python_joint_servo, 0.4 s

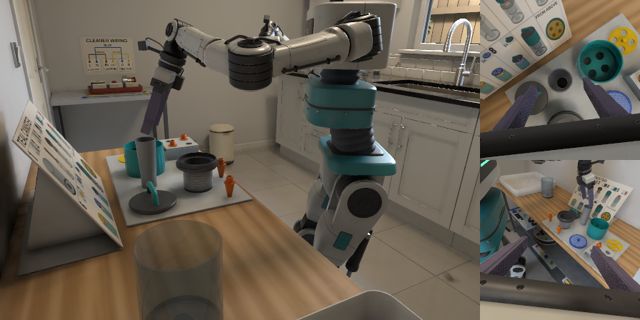R joints -13 58 44 124 -53 91 -43, 314 -262 336, 19 85 -48, 97 -24 -4, 128. L joints 76 39 -70 95 -118 90 56, 586 208 197, 37 4 -93, 9 -100 -1, 92. Torso joints 387. Camera 261 1101 429, 8 -94 -34, -100 -8 1
right.servo_j([-0.235, 1.006, 0.771, 2.156, -0.918, 1.594, -0.743])
right.gripper.move(0.128)
left.servo_j([1.335, 0.679, -1.225, 1.653, -2.065, 1.573, 0.977])
left.gripper.move(0.092)
torso.move(0.387)

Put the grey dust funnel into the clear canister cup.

right.servo_j([-0.234, 1.007, 0.769, 2.155, -0.918, 1.593, -0.743])
left.servo_j([1.315, 0.675, -1.233, 1.632, -2.082, 1.544, 0.967])
